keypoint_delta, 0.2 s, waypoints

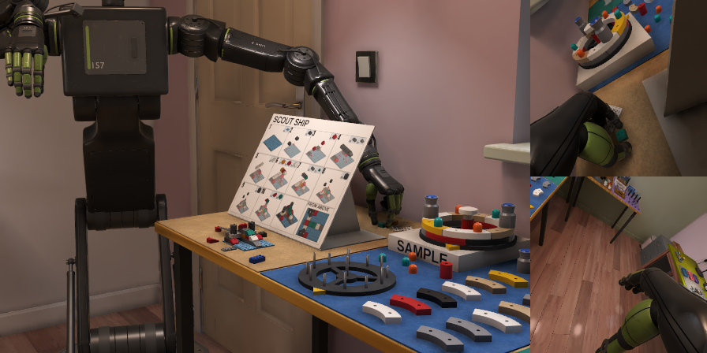R -481 63 1435, 0 100 0, 22 0 -98, 96, tips 15 -12 123, 21 106 124, 4 106 125, -13 107 122, -28 104 102. L 286 401 1634, -3 100 -2, -67 0 74, 12, tips 15 -28 125, 15 -66 125, 6 -43 75, -10 -40 66, -22 -39 59. Base. Camera 416, 0 17 98, 100 1 0

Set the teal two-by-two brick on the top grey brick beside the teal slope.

R501500500 L500502500503499497497500504t500497499i500501500m500500499r500500500l500500500 B500500500
